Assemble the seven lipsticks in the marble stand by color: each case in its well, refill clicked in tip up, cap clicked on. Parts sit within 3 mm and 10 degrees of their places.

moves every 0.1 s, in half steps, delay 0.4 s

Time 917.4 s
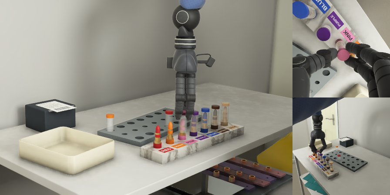C514 R527591584500600491500491400013t500482676i515518678m485517678e591466670

R502516499
R503514498
R502514496
R501510497t500511496
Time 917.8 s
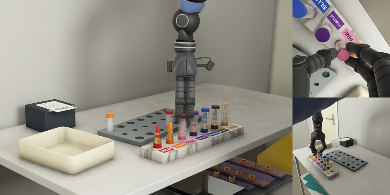C514 R527593584500600491500491400013t500482676i515518678m485517678e590467670

R501504497t500512496i500491497m500490497
R502498496
R502494496
R503488498
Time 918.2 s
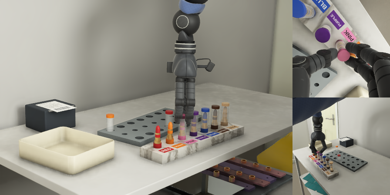C514 R527594584500600491500491400012t500483675i515517677m485517677e590467670

R503482498
R502482496t500511496i500491497m500491497
Rt500510496i500492497m500492497
hold
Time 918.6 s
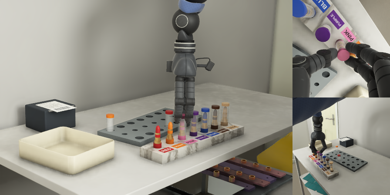C514 R527593584500600491500491400013t500482676i515518677m485517678e590467670

Rt500509496i500493497
hold
R501502497t500505499i500496499m500496499
R501510497t500500501i500500501m500500501
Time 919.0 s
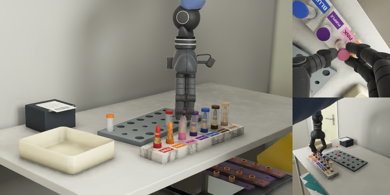C514 R527591584500600491501491400013t500482676i515518678m485517678e591466670

R501514497t500499500i500501500m500502500
R501512497t500498499i500502499m500503499e496506500
R501508497t500496499i500504499m500504499
R502508496t500494500i500506500m500506500
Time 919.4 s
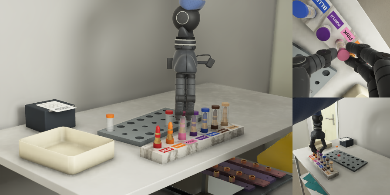C514 R527591584500600491500491400014t500481676i515518678m485518678e591466670

R502508496
R501504497i500502500m500502500
R501492497
R500474496
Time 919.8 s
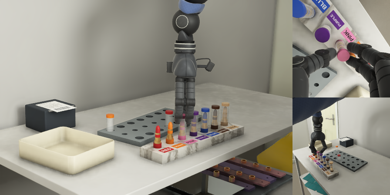C514 R527594584500600491500491400020t500478676i515521677m485521678e590467670

R494458499
R484450505
R462458519e506482494
R435478531e494490487
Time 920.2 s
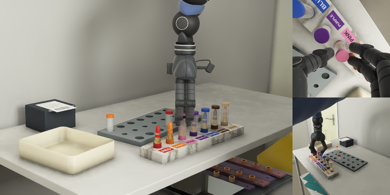C514 R527594583500600491501491400027t500474676i515524678m485524678e589468670

R415496541t500501500m500499500
R407508544503500501500t500506498i500496499m500495499
R407512544t500502500i500499500m500499500
R408514546504500502500t500507498i500495499m500495498e466516472
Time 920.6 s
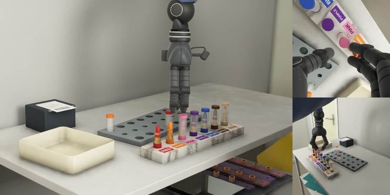C514 R521586586500600491500491400027t500474676i515524678m485524678e592463669

R410512545t500499501i500500501m500499500e464514468
R408512546t500504499i500497499m500496499e462516465
R410514545504500502500t500496501i500501501m500502501
R415514541t500497501
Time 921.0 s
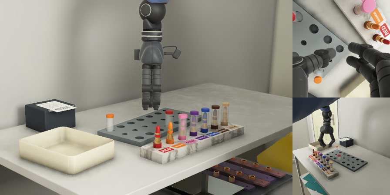C514 R502588596501600491500491400022t500478676i515523677m485522678e586465665

R430514532
R454516521
R479514511
R492506503
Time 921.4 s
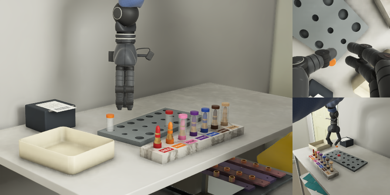C514 R483591606501600492501492400019t500479675i515521677m485520677e578468658

hold
hold
hold
R501508497
